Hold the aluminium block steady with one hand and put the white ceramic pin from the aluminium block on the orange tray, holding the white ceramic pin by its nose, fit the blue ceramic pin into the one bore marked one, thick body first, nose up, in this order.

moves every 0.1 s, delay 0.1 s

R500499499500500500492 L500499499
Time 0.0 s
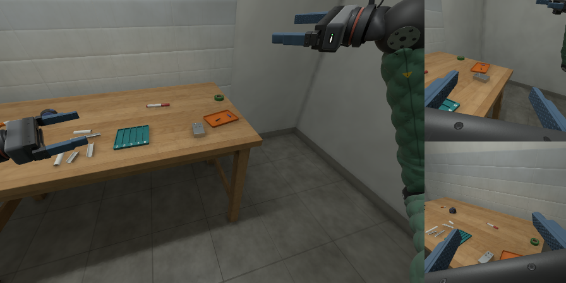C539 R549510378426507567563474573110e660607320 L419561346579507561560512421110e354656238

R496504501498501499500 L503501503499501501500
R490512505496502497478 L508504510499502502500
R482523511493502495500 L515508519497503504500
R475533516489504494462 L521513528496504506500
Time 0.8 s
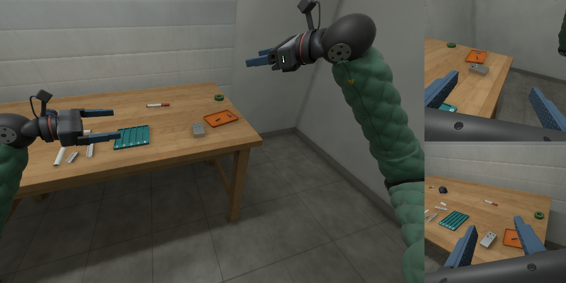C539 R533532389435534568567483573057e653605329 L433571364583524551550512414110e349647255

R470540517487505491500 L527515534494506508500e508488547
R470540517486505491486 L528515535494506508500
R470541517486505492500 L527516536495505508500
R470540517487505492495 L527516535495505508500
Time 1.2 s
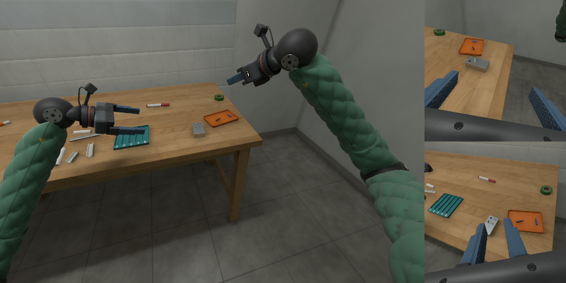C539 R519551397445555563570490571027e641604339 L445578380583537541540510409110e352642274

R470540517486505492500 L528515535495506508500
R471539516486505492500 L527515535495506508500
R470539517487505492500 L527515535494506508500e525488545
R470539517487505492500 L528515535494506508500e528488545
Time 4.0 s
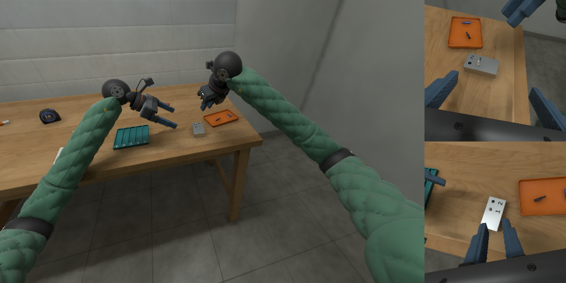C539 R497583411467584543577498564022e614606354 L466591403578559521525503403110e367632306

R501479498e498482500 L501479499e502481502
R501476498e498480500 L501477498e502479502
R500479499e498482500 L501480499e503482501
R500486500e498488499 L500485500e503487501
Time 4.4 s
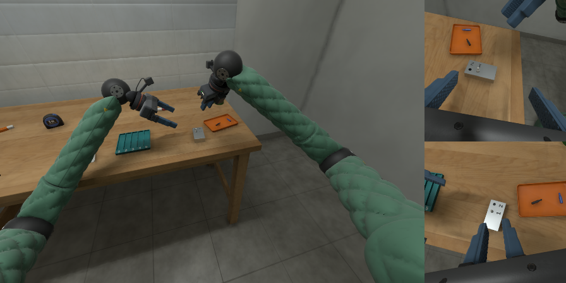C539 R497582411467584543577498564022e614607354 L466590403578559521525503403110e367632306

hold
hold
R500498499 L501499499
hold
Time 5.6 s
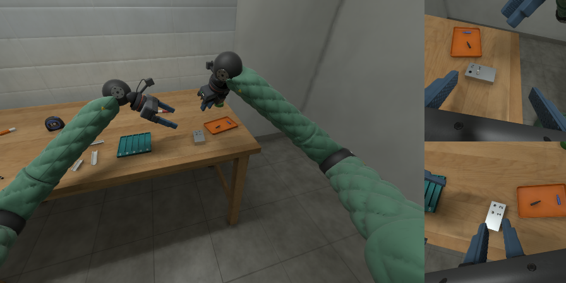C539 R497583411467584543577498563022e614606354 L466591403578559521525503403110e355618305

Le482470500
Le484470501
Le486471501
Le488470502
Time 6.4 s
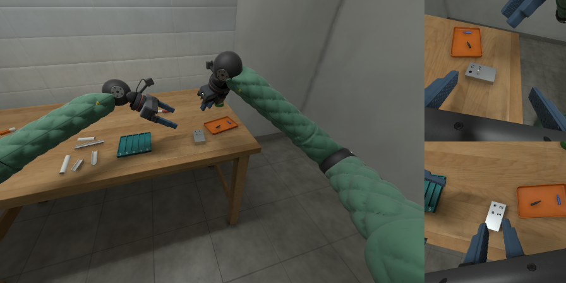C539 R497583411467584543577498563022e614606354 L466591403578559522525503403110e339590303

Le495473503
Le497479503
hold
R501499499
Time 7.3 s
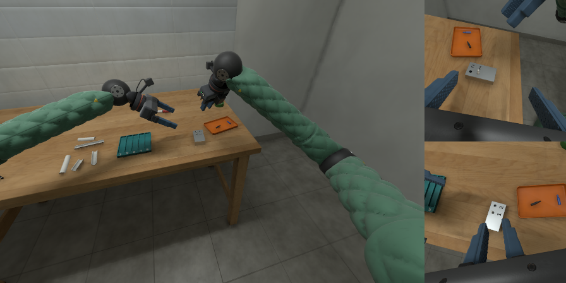C539 R497583411467584543577498563022e614606354 L466591403578559521524503403110e335577303

R487534506495502497500 L511526519498502503500
R484542508494503496500 L514532522498502504500
R483544511494502496500 L519535521498502504500
R484539512496501498500 L521532515499501503500
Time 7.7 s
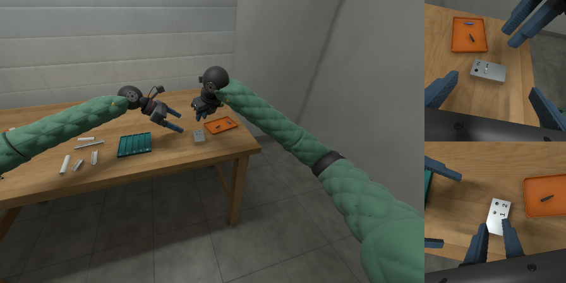C539 R491599414473589536579500561022e609610354 L471604412576563517521500402110e342581310

R488531511498501499500 L520525508
R491521509 L516518504
R496509505 L508508501500500500500
L504501499
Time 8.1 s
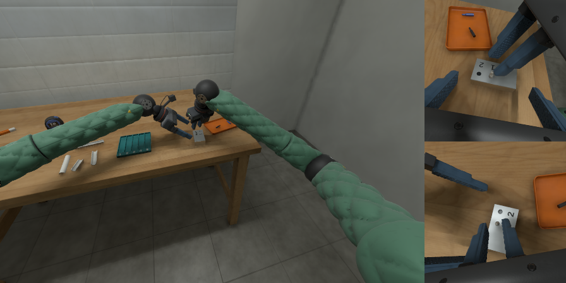C539 R485612419475591533580500560022e604615354 L479615416575564516520500402110e349586316

L501498499
hold
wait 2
R501498499 L501498499
R501497499 L502497499
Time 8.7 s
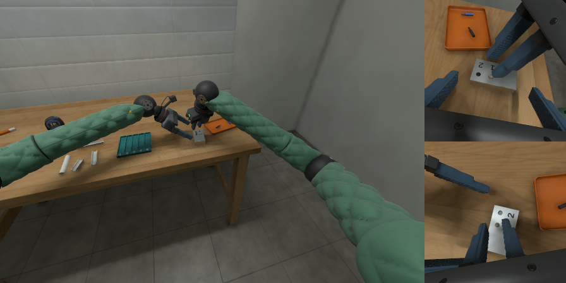C539 R485612419475591534580500560022e603615354 L479615416575564515520500402110e350587317

hold
hold
hold
R501501499 L504504499
R501504498 L508511500500501501500
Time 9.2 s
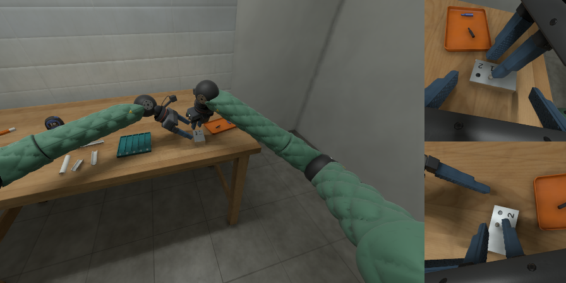C539 R485612419475591534580500560022e603615354 L479614416575564515520500402110e350586317

R502507498 L511516501e511508508
R502508499 L511516501501501500494
R501507499 L510514501
R500505499e496507498 L509511501500500500500
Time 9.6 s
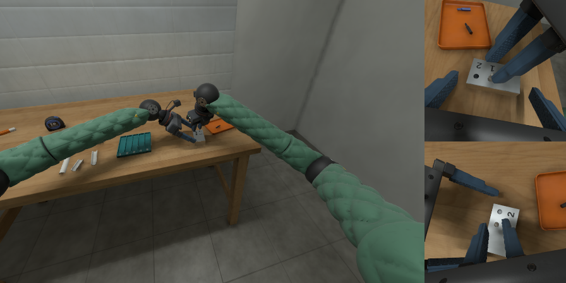C539 R486615419474591534580500560022e604616353 L483621416575564515519500402110e353589319

R501502499e495506498 L508509500
L507507500
R501498499 L504503500
L502500499
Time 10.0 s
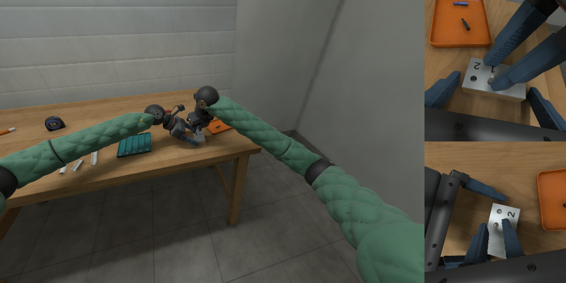C539 R486617419475591534580500560022e604618352 L486626417575564514519500402104e355591320

hold
L501498499500500500460
L501498499500500500460
L501498499500500500460
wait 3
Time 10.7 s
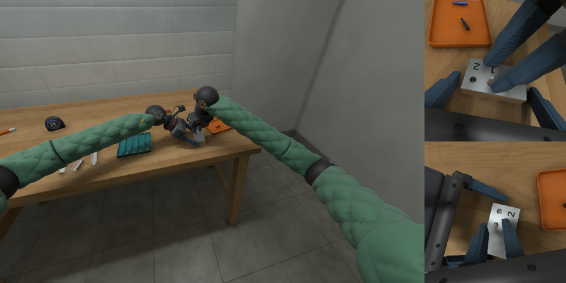C539 R486617419475591534580500560022e604618352 L486626417575564514519500402104e355592320

L501499499500500500460
L501499499500500500490
L501499499500500500490
L501499499500500500490
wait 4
R500501499500500500494
R500504498
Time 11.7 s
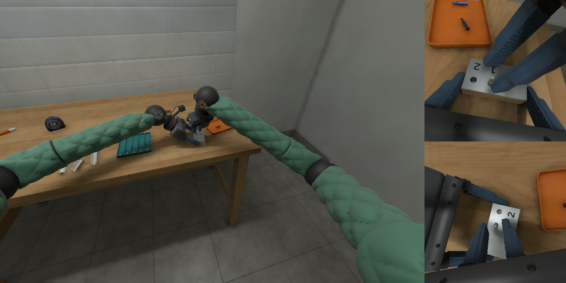C539 R486617419475591534580500560022e604618352 L486626417575564514519500402090e355592320

R501506498 L501500499
R501505499
hold
hold
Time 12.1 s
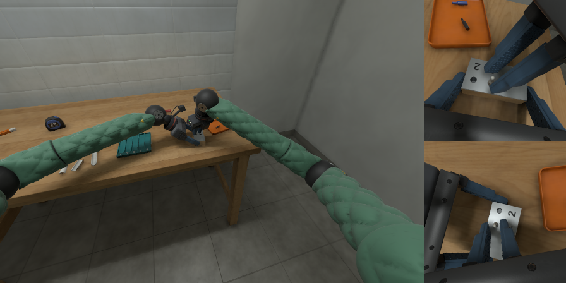C539 R485620419475591534580500560016e604619351 L486626417575564514519500402090e355592320

R500499499500500500484
hold
hold
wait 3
R501495499
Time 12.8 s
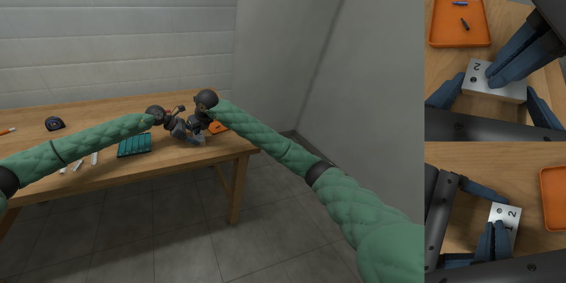C539 R485620419475591534580500560004e604619351 L486626417575564514519500402090e355592320

R501490499
R501486499
R501485499
R501482500
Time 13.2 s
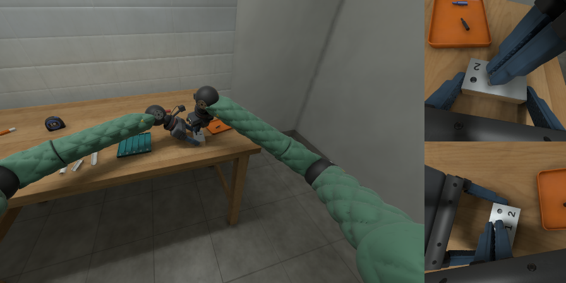C539 R485616419475591533580500560004e604618352 L486626417575564514519500402090e355592320

R503479503
R511484517500501500500
R521493532500502500500
R526498540500503500500
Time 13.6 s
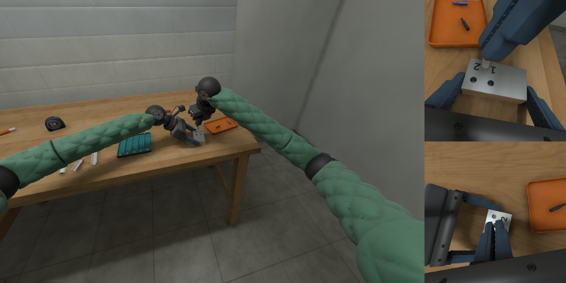C539 R489610425475591534581500559004e604614354 L486626417575564514519500402090e356592320

R526501540501503500500
R525504538501502500500
R522508534501502500500
R514513520e497506498
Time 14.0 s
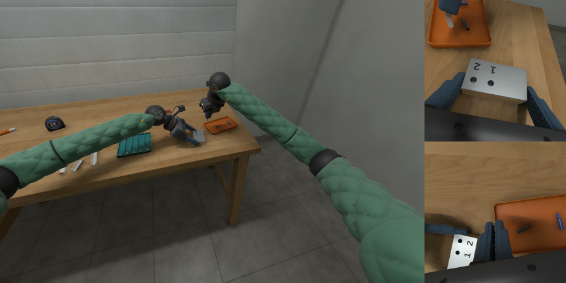C539 R500612442476591534583500556004e607610355 L486626417575564514519500402090e355592320

R506516509
R501510501
hold
R501499498
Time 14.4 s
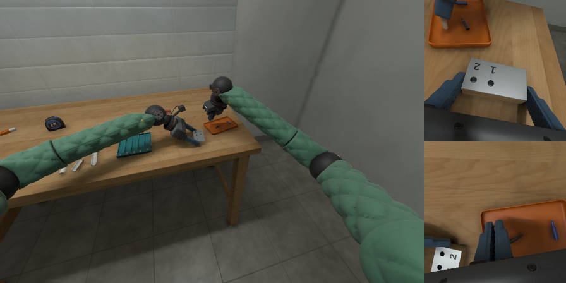C539 R502617446477591535583500556004e608612354 L486627417575564514519500402090e355592320

hold
hold
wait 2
R499498499
hold
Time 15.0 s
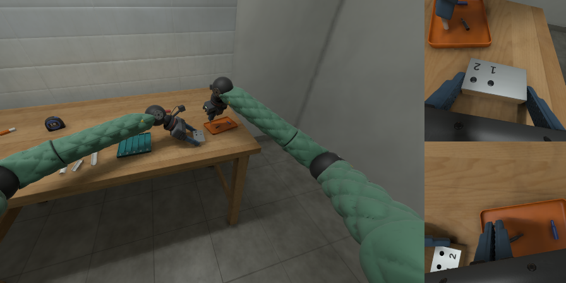C539 R502618446477591535583500556004e608612354 L486627417575564514519500402090e355592320

hold
hold
R501503499
R501507499
R500507499
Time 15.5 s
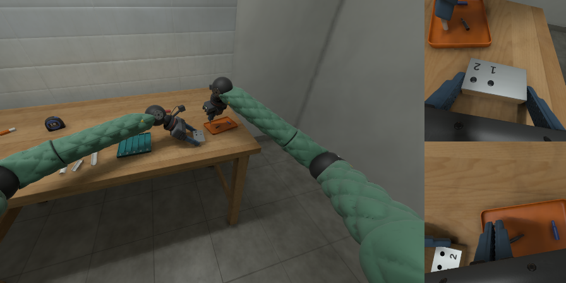C539 R502618446477591535583500556004e608612353 L486627417575564514519500402090e355592320

R500505499
R501504499
R501503499
hold
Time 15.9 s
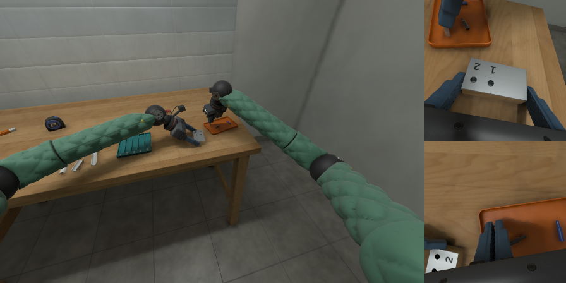C539 R502622446477591535583500556004e608614353 L486627417575564514519500402090e355592320

hold
R500500500500500500517
hold
hold
hold
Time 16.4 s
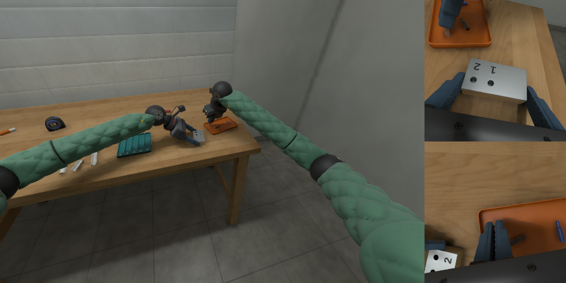C539 R502622446477591535583499556010e608614353 L486627417575564514519500402090e355592320

hold
hold
R501493499
R502484499499500499500
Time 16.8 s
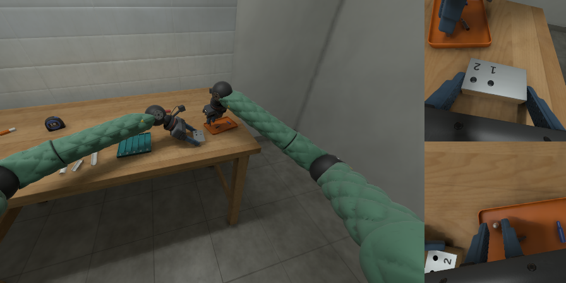C539 R502622446477591535583500556021e608614353 L486627417575564514519500402090e355592320

R505483501495501497500
R510492503489501493500
R514500504486500491500
R515499505485499490500
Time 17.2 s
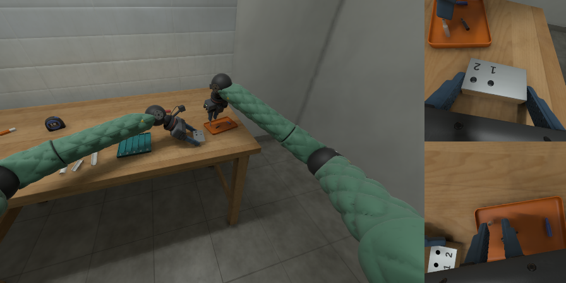C539 R505618447484595525584500555021e606609356 L486627417575564514519500402090e355592320

R515500504484500489500e479476517
R515500504484500489500e484466518
R516499505485500490500e487459518
R516498505485500490500e485457517
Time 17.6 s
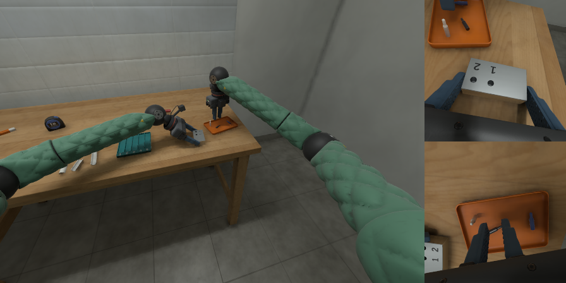C539 R511618449499600501583500555021e600597362 L486626417575564514519500402090e355591320

R516498504484500489500e479458516
R516498505484500489500e473461515
R516498505485500490500e470463514
R515498505485500490500e465465512
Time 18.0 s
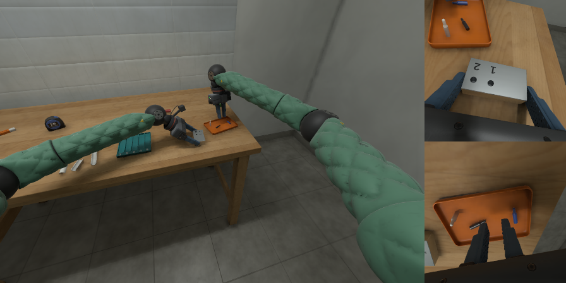C539 R518619452516596477583500556021e595578369 L486626417575564514519500402090e355591320

R514497504486500490500e461462511
R513498504487500491500e456461510
R512498504489500493500e453465507 Le506506503
R509506502493500495500e458482505 Le506507503
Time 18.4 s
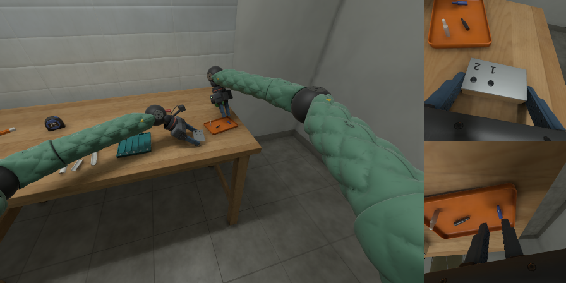C539 R524619454529586457583500556021e583561373 L486626417575564514519500402090e355591320

R506513501496500497500e465499503 Le506506503
R503511499
R501503499
hold
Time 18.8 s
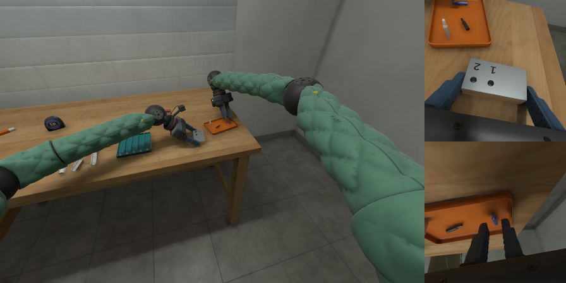C539 R526623455532582452583500555021e575554374 L486626417575564514519500402090e356592320

hold
R500504498500500500494
R500508497e481508501
R501508497e480505502
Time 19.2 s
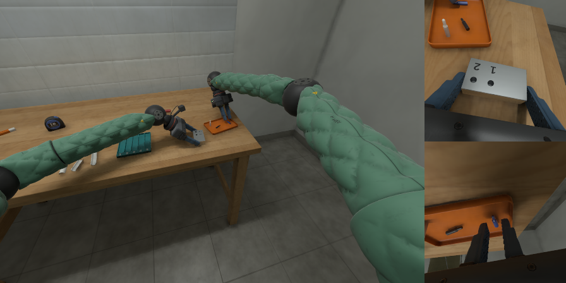C539 R526625455532582452583500555020e575555374 L486626417575564514519500402090e355592320

R501504498e482507501
R501502499e482509501 Le505502504
hold
hold
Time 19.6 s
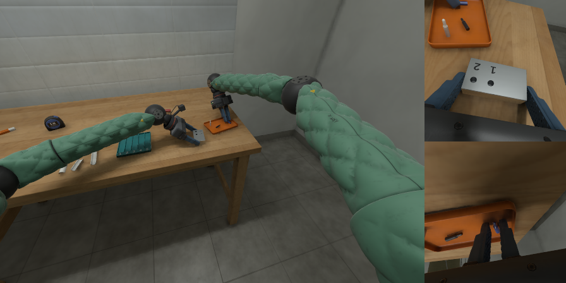C539 R526627455532582452583500555015e574553374 L487626417575564514519500402090e355592320

R501501498500500500486
R501499498
hold
hold
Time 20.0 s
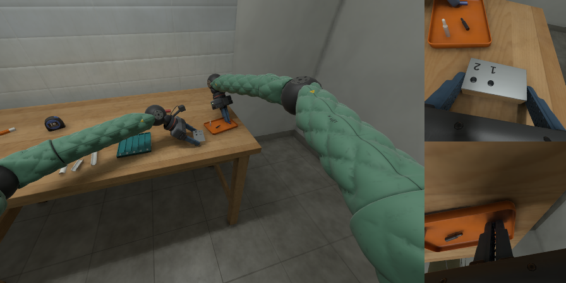C539 R526627455532582452583500555004e574553374 L487626417575564514519500402090e355591320

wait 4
R502500498
hold
hold
hold
R501490498e485500501
R500481497502500500500e489489500 Le506503504
R496479493506500504500e507483498
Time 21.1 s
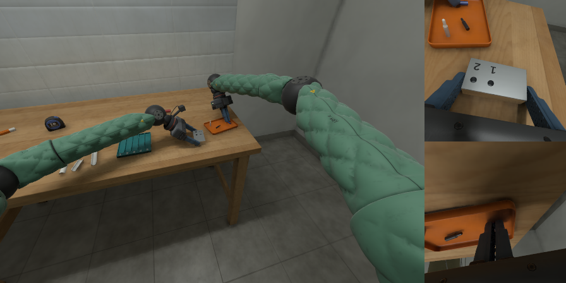C539 R526626454532582452583500555004e574552374 L487627417575564514519500402090e355591320

R491485487511500508500
R488490485513500510500
R486495484514500511500
R486497484514499511500
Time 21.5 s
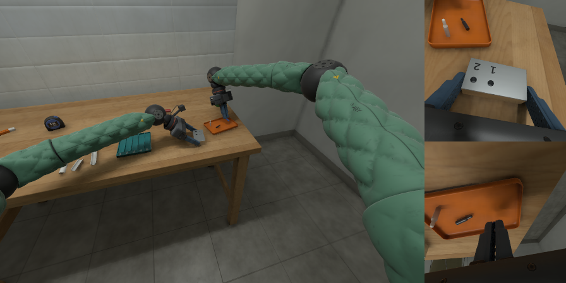C539 R522619450524590465583499556004e587541372 L486626417575564514519500402090e355591320

R486497484514499511500e530503493
R485496483515500511500e530507493
R485496484514500511500
R485495484514500511500
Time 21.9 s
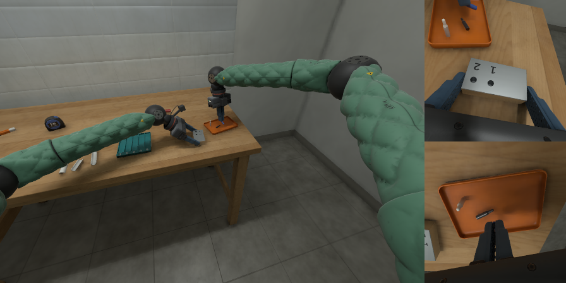C539 R516619443510599487582500557004e604539367 L486626417575564514519500402090e355591320

R485495484515500511500
R486495484515499511500
R486495484514499511500
R485495483514500511500
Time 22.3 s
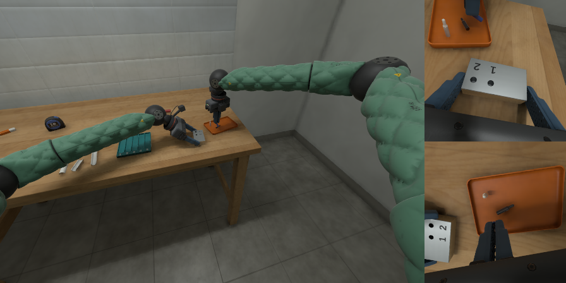C539 R509617437494599509582500557004e617538363 L486626417575564514519500402090e355591320

R485494483514500511500
R485494484514499510500
R486494484514499510500e513505494
R485494483515499511500
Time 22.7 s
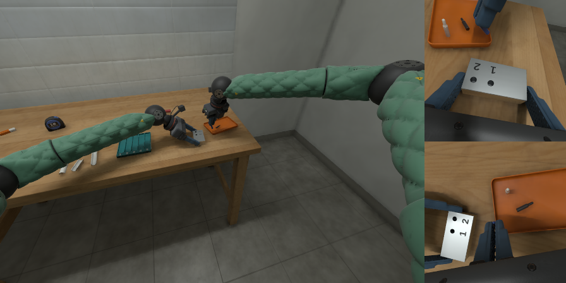C539 R502615430478593530582501558004e626539359 L486626417575564514519500402090e355591320

R486493483515499511500
R486494483514499510500
R486492483514500510500
R486492483514500511500
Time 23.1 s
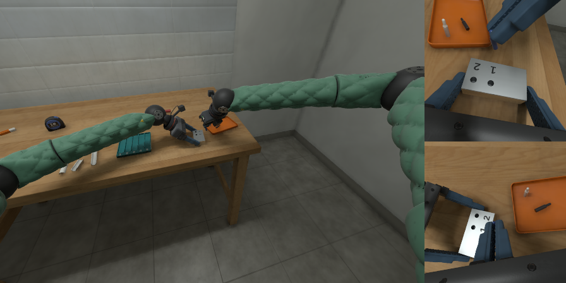C539 R495613423464579549581500559004e632543355 L486626417575564514519500402090e355591320

R485494483515499511500e506527498
R486500489512499509500
R486507496509500506500
R489512502505500503500
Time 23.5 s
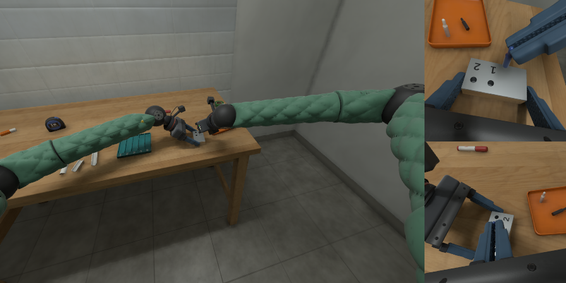C539 R489612417453562563580500560004e636553354 L486627417575564514519500402090e355591320

R493512505
R497506504
hold
hold
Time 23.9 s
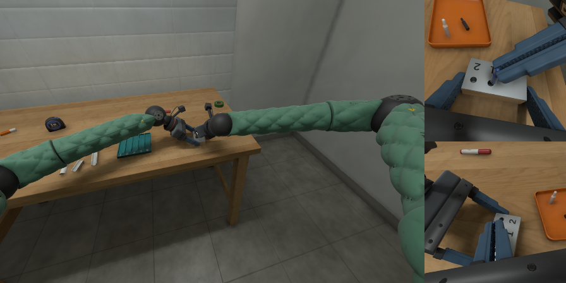C539 R486617418451558566580500560004e634560355 L486627417575564514519500402090e355591320

hold
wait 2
R499498500
hold
hold
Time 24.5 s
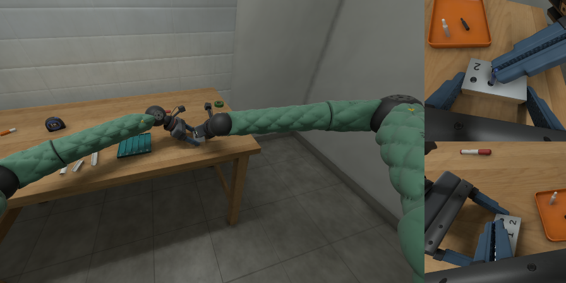C539 R485616419451558565580500560004e633560356 L486627417575564514519500402090e355591320

R500499499
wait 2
R500500500
R500502500
R500502499
R500501499
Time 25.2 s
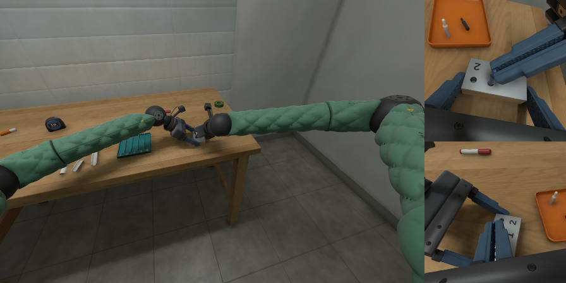C539 R485617419451558565580500560004e633561356 L486627417575564514519500402090e355591320

R500501499
R500502499e497503502
R500502499e497503502
R500501499e497502502
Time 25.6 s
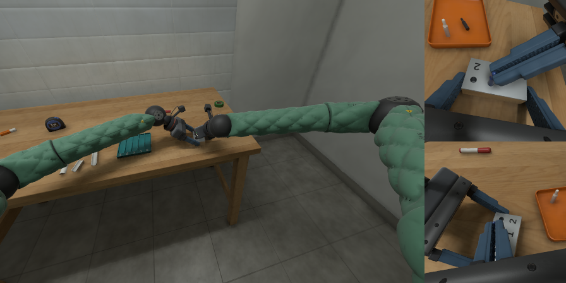C539 R485618419451558566580500560004e633561356 L486627417575564514519500402090e355592320

Re497500502
hold
hold
hold
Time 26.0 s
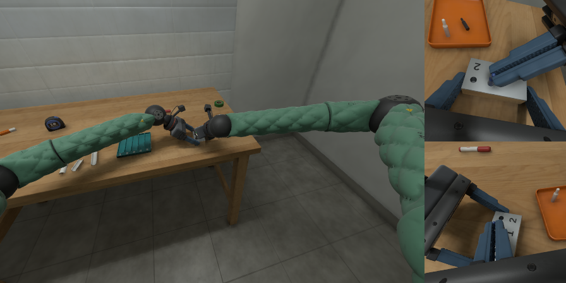C539 R485618419451558566580500560004e633560356 L486626417575564514519500402090e355591320

R500501499
R500503499
R500503499
R500504499
R500504499
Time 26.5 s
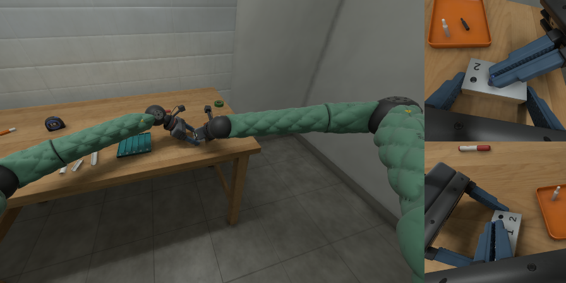C539 R485620419451558566580500560004e633562356 L486626417575564514519500402090e355591321

R500506499
hold
hold
R500501499
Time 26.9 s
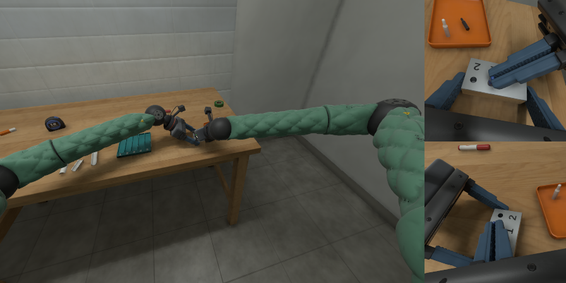C539 R485621419451557566580500560004e633563356 L486627417575564514519500402090e355591321

R500500499499500500520 L501500500500500500520
hold
hold
L500498499
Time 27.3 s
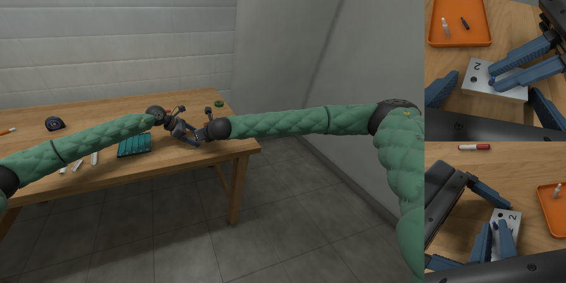C539 R485621419451557566580500560022e633563356 L486627418575564514519500402110e355591321

R500497498 L499496498
R503492495 L495491497
R506487491e505492498 L489485497
R510479486e510488495 L483478496
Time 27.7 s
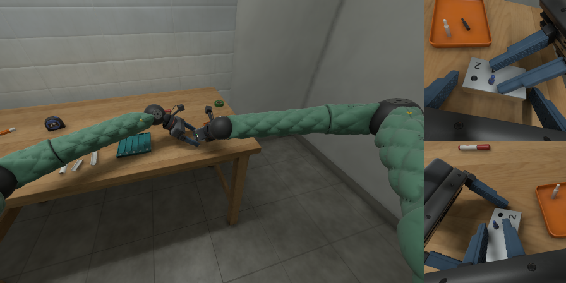C539 R486619417451557565580500560024e634562355 L485625417575564514519500402110e354591320

R513473481e514487492 L478473495
R515469479e515484491 L474468494e496495498
R515470479e515484490 L473468493e487491490
R511477484e511489493 L479475494e494494496
